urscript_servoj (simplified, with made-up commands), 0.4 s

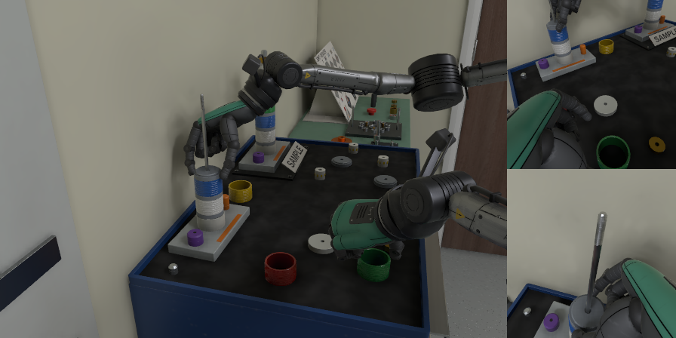R joints 73 5 -54 53 -134 57 -126, 689 55 131, 5 50 -86, 100 -9 0, 31, tips 16 14 124, 15 76 125, 7 45 63, -10 43 56, -22 42 51. L joints 52 76 -64 128 72 -39 48, 405 128 66, -13 -49 -86, -97 25 0, 49, tips 15 -3 125, 15 -90 125, 6 -43 74, -10 -40 66, -22 -39 59. Torso joints 351. Base. Camera 399 733 461, 26 -87 -41, -96 -28 -3
right: servoj([1.2743, 0.0885, -0.9510, 0.9189, -2.3353, 0.9941, -2.1959])
right: rq_move(172)
right: set_thumb([0.016, 0.014, 0.124])
right: set_index([0.015, 0.076, 0.125])
right: set_middle([0.007, 0.045, 0.063])
right: set_ring([-0.010, 0.043, 0.056])
right: set_little([-0.022, 0.042, 0.051])
left: servoj([0.9017, 1.3196, -1.1160, 2.2339, 1.2527, -0.6794, 0.8397])
left: rq_move(125)
left: set_thumb([0.015, -0.003, 0.125])
left: set_index([0.015, -0.090, 0.125])
left: set_middle([0.006, -0.043, 0.074])
left: set_ring([-0.010, -0.040, 0.066])
left: set_little([-0.022, -0.039, 0.059])
set_torso([0.351])
set_base([0.000, 0.000, 0.0000])

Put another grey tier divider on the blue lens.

right: servoj([1.2697, 0.1100, -0.9591, 0.9564, -2.3591, 1.0126, -2.1513])
right: rq_move(151)
right: set_thumb([0.015, 0.009, 0.124])
right: set_index([0.015, 0.083, 0.125])
right: set_middle([0.007, 0.044, 0.066])
right: set_ring([-0.010, 0.042, 0.057])
right: set_little([-0.022, 0.041, 0.053])
left: servoj([0.9022, 1.3189, -1.1159, 2.2348, 1.2508, -0.6806, 0.8418])
left: rq_move(124)
left: set_thumb([0.015, -0.002, 0.125])
left: set_little([-0.021, -0.039, 0.059])
